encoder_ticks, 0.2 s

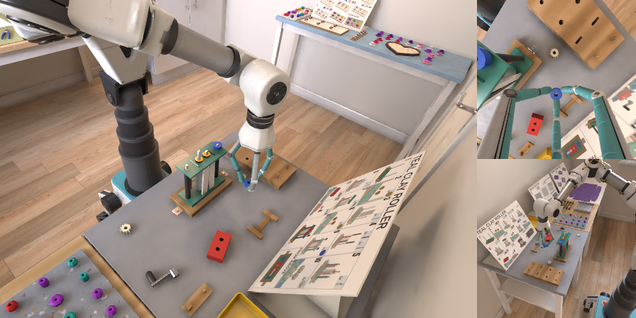R joints 119 18 -124 102 109 -62 60, 587 -24 86, 1 0 -100, 98 21 1, 21, tips 0 -18 199, 14 8 200, -14 8 200. Torso joints 306. Base. Camera 835 -450 637, -41 60 -69, 76 64 10
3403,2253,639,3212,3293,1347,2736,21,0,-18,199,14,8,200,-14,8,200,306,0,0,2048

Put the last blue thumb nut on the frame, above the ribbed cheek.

3467,2326,640,3279,3325,1317,2722,6,0,-14,198,7,3,197,-7,5,197,307,0,0,2048
